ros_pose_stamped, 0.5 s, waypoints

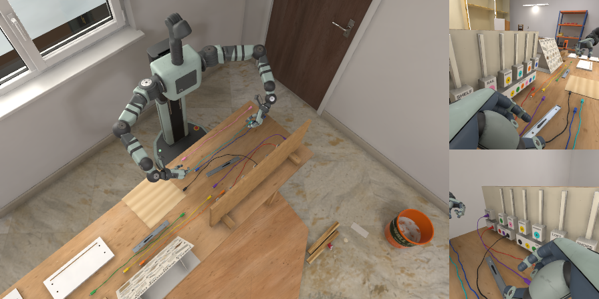R 513 -288 243, -38 69 -62, 87 49 1, 15, tips 13 20 104, 13 59 105, 5 37 62, -8 34 55. L 491 188 223, -39 -68 -62, -87 50 0, 14, tips 13 -20 105, 13 -58 106, 5 -36 63, -8 -34 55. Base. Camera 1218 -657 1892, -35 33 -88, 62 79 5
right_pose: {position: {x: 0.5127, y: -0.2881, z: 0.2433}, orientation: {x: -0.453, y: -0.776, z: -0.224, w: 0.376}}
right_gripper: {position: 0.0149}
right_thumb: {thumb_x: 0.0127, thumb_y: 0.0203, thumb_z: 0.1042}
right_index: {index_x: 0.0127, index_y: 0.0587, index_z: 0.1054}
right_middle: {middle_x: 0.0053, middle_y: 0.0368, middle_z: 0.0620}
right_ring: {ring_x: -0.0085, ring_y: 0.0336, ring_z: 0.0552}
left_pose: {position: {x: 0.4910, y: 0.1876, z: 0.2225}, orientation: {x: 0.449, y: -0.779, z: 0.219, w: 0.378}}
left_gripper: {position: 0.0144}
left_thumb: {thumb_x: 0.0128, thumb_y: -0.0201, thumb_z: 0.1046}
left_index: {index_x: 0.0129, index_y: -0.0579, index_z: 0.1057}
left_middle: {middle_x: 0.0050, middle_y: -0.0363, middle_z: 0.0627}
left_ring: {ring_x: -0.0085, ring_y: -0.0338, ring_z: 0.0555}
base: {forward: 0.0000, left: 0.0000, turn_left: 0.000}

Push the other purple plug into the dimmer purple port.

right_pose: {position: {x: 0.5119, y: -0.2868, z: 0.2448}, orientation: {x: -0.453, y: -0.777, z: -0.224, w: 0.375}}
right_gripper: {position: 0.0150}
right_thumb: {thumb_x: 0.0122, thumb_y: 0.0201, thumb_z: 0.1042}
right_index: {index_x: 0.0127, index_y: 0.0584, index_z: 0.1054}
right_middle: {middle_x: 0.0052, middle_y: 0.0362, middle_z: 0.0618}
right_ring: {ring_x: -0.0085, ring_y: 0.0337, ring_z: 0.0550}
left_pose: {position: {x: 0.4901, y: 0.1893, z: 0.2226}, orientation: {x: 0.450, y: -0.779, z: 0.220, w: 0.378}}
left_thumb: {thumb_x: 0.0130, thumb_y: -0.0200, thumb_z: 0.1047}
left_index: {index_x: 0.0128, index_y: -0.0580, index_z: 0.1055}
left_middle: {middle_x: 0.0054, middle_y: -0.0363, middle_z: 0.0624}
left_ring: {ring_x: -0.0085, ring_y: -0.0335, ring_z: 0.0557}
base: {forward: 0.0095, left: -0.1262, turn_left: -0.142}
